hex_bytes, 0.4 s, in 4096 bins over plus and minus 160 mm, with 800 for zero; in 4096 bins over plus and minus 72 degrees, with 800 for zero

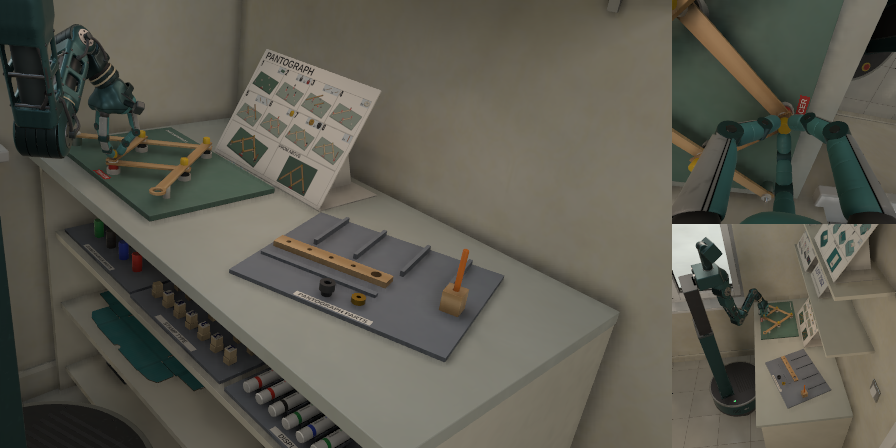R -441 542 1404, 0 100 0, -92 0 -40, 12, tips 0 -14 152, 12 7 152, -13 8 152. Base. Camera 1393, 5 43 90, 99 -12 0

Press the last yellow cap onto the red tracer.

7FF800814800800800FEF8008327E67D17E17E88337DA7D0800800800
